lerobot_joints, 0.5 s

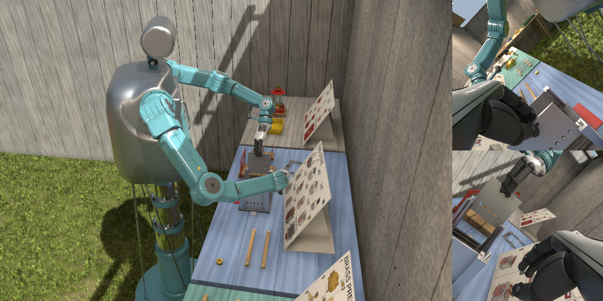R joints 30 38 -42 78 96 -41 -63, 495 -172 142, 17 30 -94, 47 81 34, 20, tips 15 29 125, 23 65 126, 6 64 126. L joints 70 21 -88 68 118 -62 -81, 441 26 203, -4 -12 -99, 38 92 -13, 0, tips 15 -42 124, 24 -53 125, 6 -52 125. Torso joints 480. Base. Camera 107 -1424 1073, 11 86 -50, 99 -14 -3
{"right_j1.pos": 30.2, "right_j2.pos": 38.1, "right_j3.pos": -42.4, "right_j4.pos": 78.1, "right_j5.pos": 96.4, "right_j6.pos": -41.4, "right_j7.pos": -62.9, "right_grip.pos": 21, "right_thumb_x.pos": 15.1, "right_thumb_y.pos": 29.4, "right_thumb_z.pos": 124.8, "right_index_x.pos": 23.4, "right_index_y.pos": 64.7, "right_index_z.pos": 125.8, "right_middle_x.pos": 6.2, "right_middle_y.pos": 64.2, "right_middle_z.pos": 125.7, "left_j1.pos": 69.9, "left_j2.pos": 21.1, "left_j3.pos": -88.0, "left_j4.pos": 67.5, "left_j5.pos": 118.4, "left_j6.pos": -62.4, "left_j7.pos": -81.0, "left_grip.pos": 0, "left_thumb_x.pos": 15.4, "left_thumb_y.pos": -42.4, "left_thumb_z.pos": 124.1, "left_index_x.pos": 23.6, "left_index_y.pos": -52.9, "left_index_z.pos": 125.2, "left_middle_x.pos": 6.2, "left_middle_y.pos": -52.2, "left_middle_z.pos": 125.3, "t1.pos": 480.1, "forward.pos": 0.0, "left.pos": 0.0, "turn_left.pos": 0.0}

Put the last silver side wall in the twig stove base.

{"right_j1.pos": 30.2, "right_j2.pos": 38.1, "right_j3.pos": -42.4, "right_j4.pos": 78.1, "right_j5.pos": 96.4, "right_j6.pos": -41.4, "right_j7.pos": -62.8, "right_grip.pos": 21, "right_thumb_x.pos": 15.2, "right_thumb_y.pos": 28.4, "right_thumb_z.pos": 124.8, "right_index_x.pos": 23.4, "right_index_y.pos": 64.8, "right_index_z.pos": 125.8, "right_middle_x.pos": 6.2, "right_middle_y.pos": 64.2, "right_middle_z.pos": 125.7, "left_j1.pos": 64.0, "left_j2.pos": 15.9, "left_j3.pos": -88.9, "left_j4.pos": 55.6, "left_j5.pos": 119.2, "left_j6.pos": -61.2, "left_j7.pos": -90.9, "left_grip.pos": 0, "left_thumb_x.pos": 20.5, "left_thumb_y.pos": -81.6, "left_thumb_z.pos": 101.0, "left_index_x.pos": 19.2, "left_index_y.pos": -34.2, "left_index_z.pos": 115.6, "left_middle_x.pos": 4.1, "left_middle_y.pos": -29.5, "left_middle_z.pos": 110.5, "t1.pos": 479.8, "forward.pos": -0.1, "left.pos": 0.0, "turn_left.pos": 0.0}
